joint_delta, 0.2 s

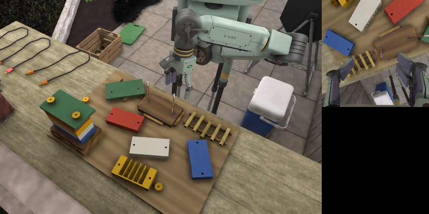R joints -62 116 49 128 54 99 -33, 517 -76 206, 17 -1 -98, -71 -69 -12, 95. Torso joints 616. Base. Camera 1076 -22 824, -59 -13 -80, -21 98 0

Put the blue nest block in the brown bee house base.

R497500505496504501499500 B500500500
